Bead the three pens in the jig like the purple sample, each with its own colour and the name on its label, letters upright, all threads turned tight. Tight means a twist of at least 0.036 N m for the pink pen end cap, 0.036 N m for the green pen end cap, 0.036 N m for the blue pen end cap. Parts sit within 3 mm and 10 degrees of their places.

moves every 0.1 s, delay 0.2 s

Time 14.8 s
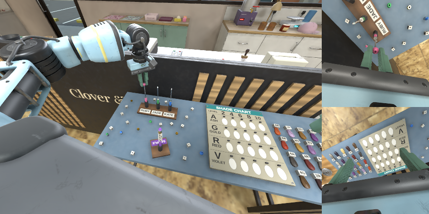C547 R599553278500600501408500538110e638524217 L482591370500600499412500452015e419538325 E522547

L500535500
L500530500
L500522500
L500513500
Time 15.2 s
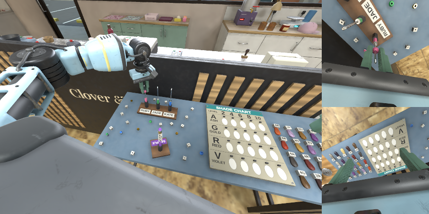C547 R599553278500600501408500538110e638524217 L482604370499600499412499452015e419543325 E522547

L500505500500500500516
hold
hold
hold
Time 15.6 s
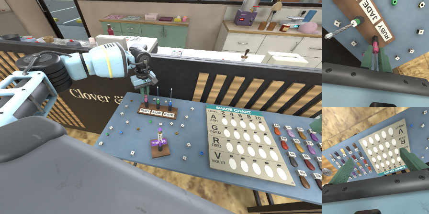C547 R599553278500600501408500538110e638524217 L482610370500600499412499452019e419546325 E522547

hold
hold
L503491494e498492500
L508484487500501500500
L517488474500504500500
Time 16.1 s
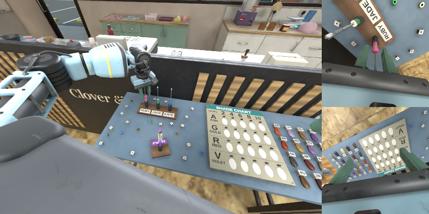C547 R599553278500600501408500538110e638524217 L482610370499600499412499452031e419546325 E522547

L525497463500506500500
L532503461500507500500
L536506464500508500500
L540509471500508500500
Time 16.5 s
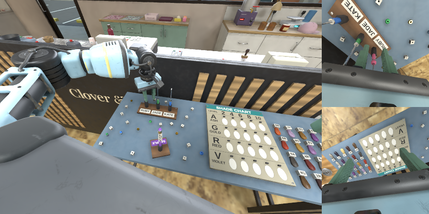C547 R599552277500600501408500538110e638524217 L493606355500600500409500459031e421543326 E522547

L543511478500507500500
L547513486499507500500e542505504
L548515494499507499500
L548516502500507499500
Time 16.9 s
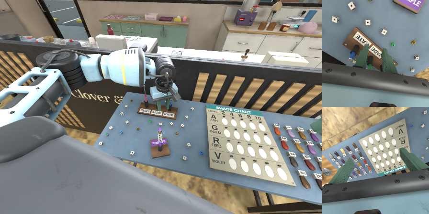C547 R599552277500600501408500538110e638524217 L511611345499600500405499470031e437546328 E522547

L546518508500507500500
L542519511500507500500
L535520512501506500500
L524518509501504499500
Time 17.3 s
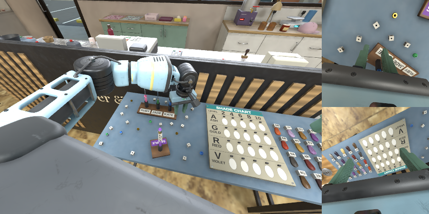C547 R599552278500600501408500538110e638524217 L532619348499600499402499480031e458551326 E522547

L513516506
L504509504
L501503501
L500500500500501500500
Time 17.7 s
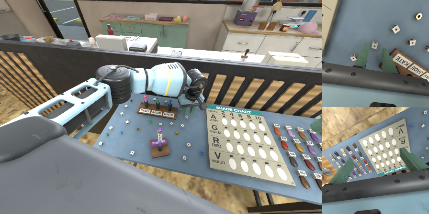C547 R599552278500600501408500538110e638524217 L539625350500600499401500484031e468555323 E522547

hold
hold
L500509500
L499517501
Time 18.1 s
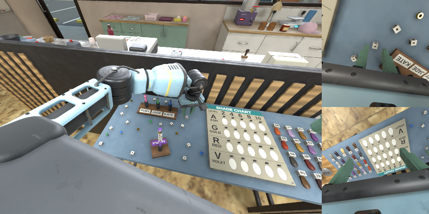C547 R599552278500600501408500538110e638524217 L539625350500600499401500485031e468555323 E522547

L499518500
L500513501501499500479
L500508500
L500501500500500500500
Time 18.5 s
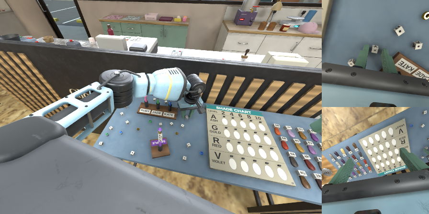C547 R599552278500600501408500538110e638524217 L539631350500600500401500485031e468558323 E522547

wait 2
L500500500500500500496
hold
L500498500
L499487500
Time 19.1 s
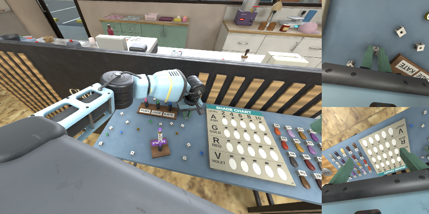C547 R599552278500600501408500538110e638524217 L539633350500600500401500484014e469559322 E522547

L496473500500501500500
L487463499500503500500
L479459498500505500500
L472460500499506500500
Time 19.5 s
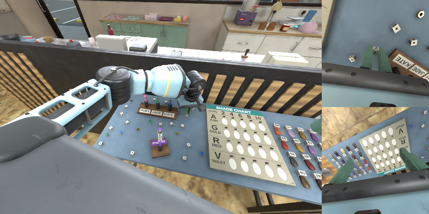C547 R599552278500600501408500538110e638524217 L537625350500600500401500486014e467556324 E522547

L467463500499506500500
L464465502500506500500
L463467504500506500500
L462469507499505501500
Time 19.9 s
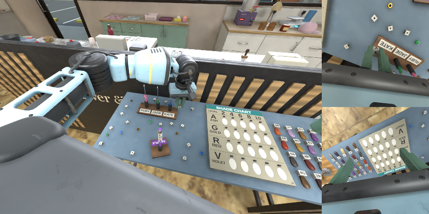C547 R599552278500600501408500538110e638524217 L524607350500600500400500494014e452546328 E522547

L460471510499505501500
L460473514500506500500e467484497
L461475517500506500500
L461477521500505501500
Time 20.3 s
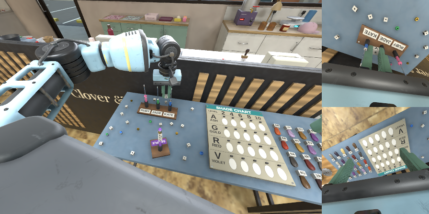C547 R599552278500600501408500538110e638524217 L507594354500600500400500503014e436539328 E522547

L462481524500505501500
L464486526500505500500
L469494525500505500500
L478502519
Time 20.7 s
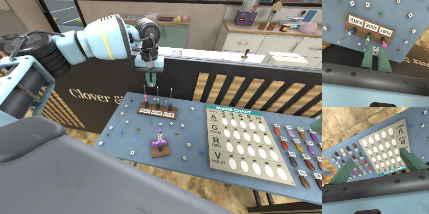C547 R599552278500600501408500538110e638524217 L490584364500600500401500511014e423535326 E522547

L488508511
L495507505
L499503502500501500500
hold
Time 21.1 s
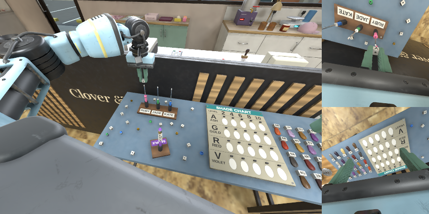C547 R599552278500600501408500538110e638524217 L482586371500600500401500515014e419536325 E522547

hold
hold
L500502499
L500504498
L500505498
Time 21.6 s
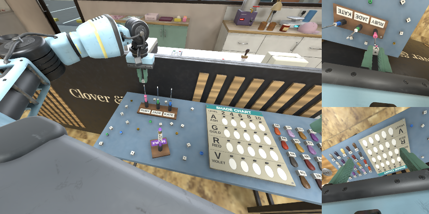C547 R599552278500600501408500538110e638524217 L482586371500600500401500516014e419536325 E522547

L501505499
L501506500
L500506500
L500506500
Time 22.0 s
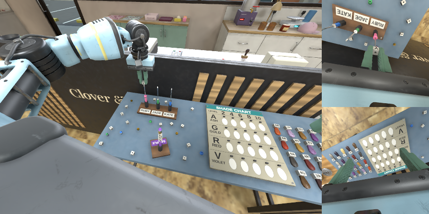C547 R599552278500600501408500538110e638524217 L482588370500600500401500516014e419537325 E522547

L500505500
L500503500
hold
hold
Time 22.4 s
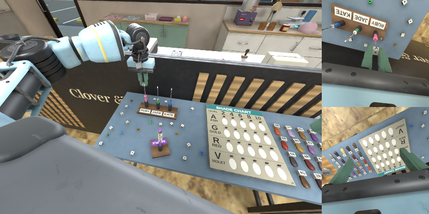C547 R599552278500600501408500538110e638524217 L482590370500600500401500516014e419538325 E522547

L500510500
L500521500
L500528500
L500529500
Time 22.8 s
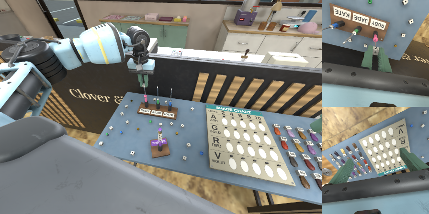C547 R599552278500600501408500538110e638524217 L482595370500600500401500516014e419540325 E522547

L500525500
L500518500e501504500
L500511500
L500504500500500500517
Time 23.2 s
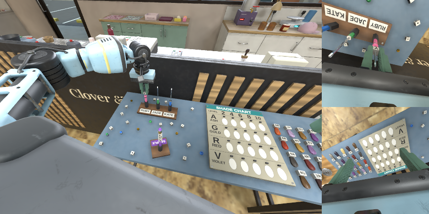C547 R599552278500600501408500538110e638524217 L482605370500600500401500516014e419544325 E522547

hold
hold
hold
L500500500
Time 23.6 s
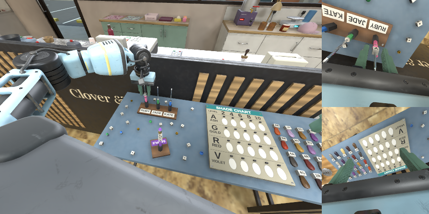C547 R599553278500600501408500538110e638524217 L482607370500600500401500516031e419545325 E522547

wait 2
L500491493
L500483483500501500500
L501485468500504500500
L502492454500506500500
L506497448500506500500
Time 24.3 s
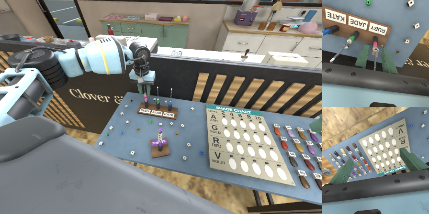C547 R599553278500600501408500538110e638524217 L482604367500600500401500516031e417543325 E522547

L511500448500506500500
L519504450499507500500
L527506455499507500500e516499506
L537509466499506500500
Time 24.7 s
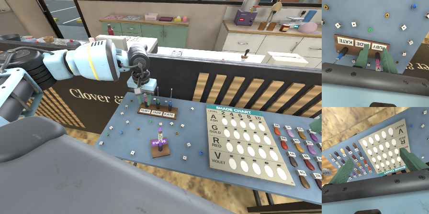C547 R599553278500600501408500538110e638524217 L485601345500600501403500525031e411542322 E522547

L545512478499506500500
L550516491500507500500
L551517501500507500500
L549519507500506500500
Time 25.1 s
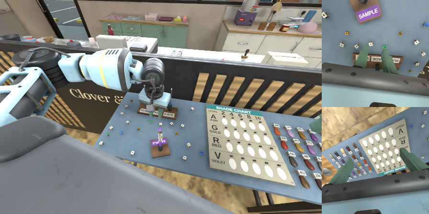C547 R599553278500600501408500538110e638524217 L500605330500600500406500535031e423544326 E522547

L546522512500506500500
L539527513500506500500
L532529511500506499500
L519526508501504499500
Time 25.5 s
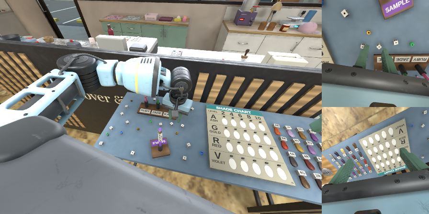C547 R599553278500600501408500538110e638524217 L522614333499600499410499544031e445549328 E522547

L508520504
L502511502
hold
L499500501500500500500
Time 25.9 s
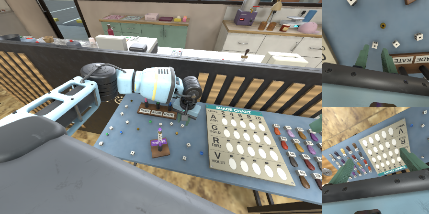C547 R599553278500600501408500538110e638524217 L531625336500600500413500549031e456555327 E522547

hold
L500501500
L500508500
L500516500
L500518500
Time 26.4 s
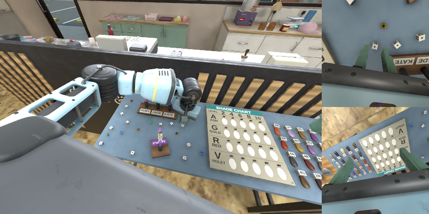C547 R599553278500600501408500538110e638524217 L531626336500600500413500549031e456556326 E522547

L500514500500500500479
L500507500
L500501500
hold
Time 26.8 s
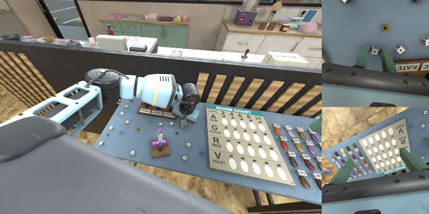C547 R599553278500600501408500538110e638524217 L531633336500600500413500549017e457559326 E522547

hold
hold
L497485502500499500500
L493470504500498500500
L486460510500496500500e483475506
